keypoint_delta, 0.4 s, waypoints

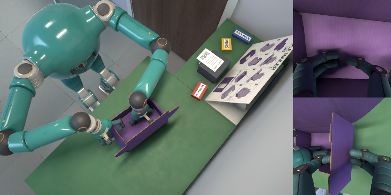R -172 1061 195, 43 90 -3, -69 31 -66, 35, tips 0 -27 130, 12 24 131, -12 25 131. L -70 1155 285, 1 100 -8, -77 -5 -64, 15, tips 0 17 129, 12 -15 130, -12 -16 131. Base. Camera 1159, -4 95 32, 100 4 0

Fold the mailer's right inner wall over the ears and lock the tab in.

R429477432537459534548485527t500500500i500502500m500500500 L498510499497500495504501501t500500500i500500500m500497506 B500500500
